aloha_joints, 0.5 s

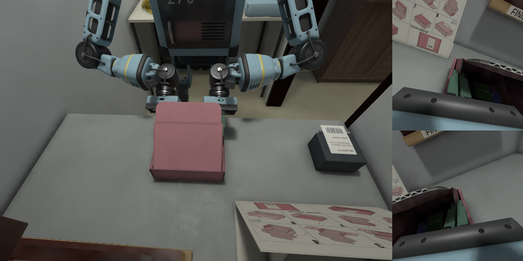R joints 42 30 -80 112 -32 -82 95, 454 -107 894, 94 -6 -35, -10 -99 -10, 2. L joints 46 29 -84 111 -30 -83 96, 453 92 893, 93 3 -36, 7 -99 10, 2. Torso joints 509. Base. Camera 814 60 1390, -60 -7 -80, -7 100 -4
[0.798, 0.499, -1.469, 1.942, -0.527, -1.445, 1.676, 0.02, 0.735, 0.520, -1.398, 1.955, -0.567, -1.427, 1.651, 0.02, 0.509, 0.000, 0.000, 0.000]

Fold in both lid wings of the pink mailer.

[0.775, 0.509, -1.539, 1.879, -0.689, -1.402, 1.724, 0.00, 0.714, 0.529, -1.465, 1.885, -0.737, -1.384, 1.697, 0.00, 0.510, 0.000, 0.000, 0.000]
